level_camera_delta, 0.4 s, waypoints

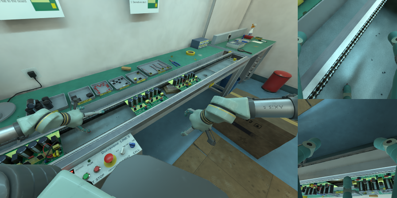R 219 475 333, -8 92 38, -95 -19 25, 100, tips 0 -58 147, 50 29 147, -50 29 147. L -331 525 422, 28 70 66, 89 -44 9, 142, tips 0 82 147, 71 -41 146, -71 -41 146. Base. Head 22 42. Camera 602, 1 67 75, 100 -2 0

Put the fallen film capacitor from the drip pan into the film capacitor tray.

R500500500500500500501t500500500i500499500m500500500 L516501488500500500499t500500500i500500500m497499499 B500500500 E500500
